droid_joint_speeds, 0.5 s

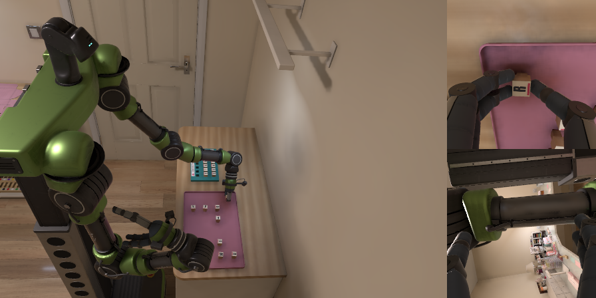R joints 17 0 129 0 108 0, 176 -250 582, -95 29 -11, 10 -4 -99, 126, tips 0 -75 146, 12 74 147, -12 74 147. L joints 14 27 44 37 -86 63, 579 277 38, 1 2 -100, -10 -100 -2, 17, tips 0 18 145, 12 -17 146, -12 -16 146. Torso joints 785. Base. Camera 348 -781 1410, 12 71 -69, 99 -7 10

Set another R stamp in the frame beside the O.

[0.00, 0.00, 0.00, 0.00, 0.00, 0.00, 0.00, 0.000, 0.000, 0.000, 0.000, 0.000, 0.000, 0.000, 0.000, 0.000, 0.04, -0.20, 0.61, -0.11, -0.36, 0.03, 0.98, 0.000, 0.005, 0.002, 0.000, -0.003, 0.001, 0.000, -0.003, 0.002, 0.000, 0.000, 0.000, 0.000]
